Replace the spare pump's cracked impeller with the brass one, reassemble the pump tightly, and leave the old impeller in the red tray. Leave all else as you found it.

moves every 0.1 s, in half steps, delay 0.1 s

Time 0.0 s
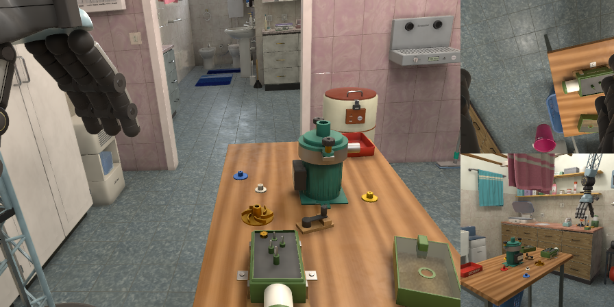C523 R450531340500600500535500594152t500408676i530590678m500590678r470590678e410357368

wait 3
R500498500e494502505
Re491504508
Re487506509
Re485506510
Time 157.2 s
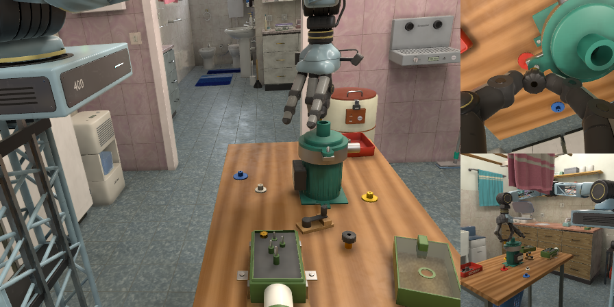C523 R552569476500600500445500417022t500473676i530622659m500518679r470626655e517475369

R500510500t500512498m500502498
Rt500516498m500502498
R500504500t500516497m500497497
Rm500490497
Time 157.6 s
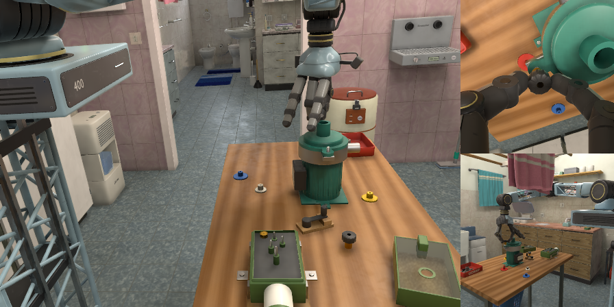C523 R552571476500600500445500417023t500480676i530622659m500526679r470626655e517476369

Rt500509498m500481496
R497502497
R497508497
R500508497500518500500t500494499e500512497
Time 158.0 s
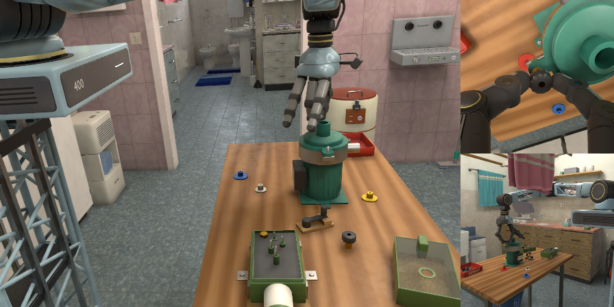C523 R552571476500600500445500417022t500480677i530622659m500525680r470626655e517476369

R500506497500550500500t500493497e501508502
R499504498500574500500t500493495
R501500502500582500500t500499494e500488503
R503500503500582500500t500505495e501494504
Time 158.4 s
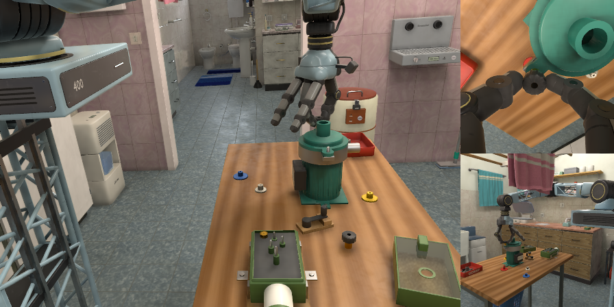C523 R552572476500600500417500444024t500471675i530622659m500518678r470626655e517476369

R504500502500582500500t500511498
R504500502500582500500e501494504
R504500502500580500500
R504502499502580499500t500508499m500487496e499496498
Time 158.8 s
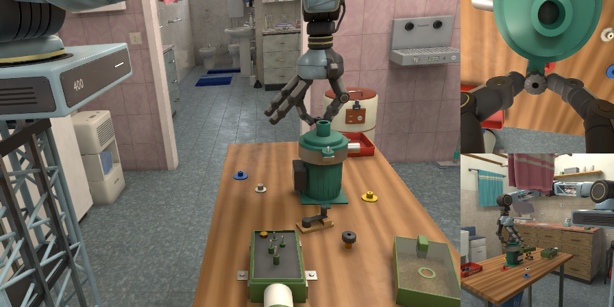C523 R552572476500600500400500502022t500474673i530622659m500520678r470626655e517475370

R502502499502582499500
R502502499500582500500t500506498e500492503
R502502499500582500500e501498504
R502502499500582500500
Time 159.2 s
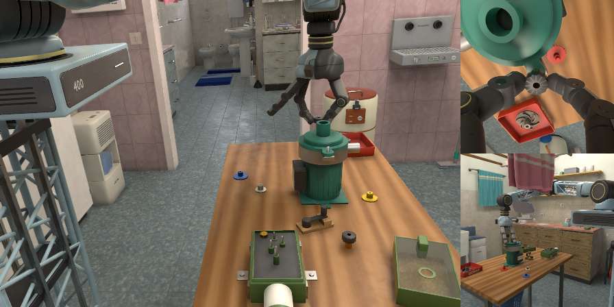C523 R552572476500600500423500564022t500475674i530622659m500521679r470626655e517473370

R502502496500582500500e500492503
R502502496500582500500
R502502496500582500500e498490501
R502502496500582500500e500492503
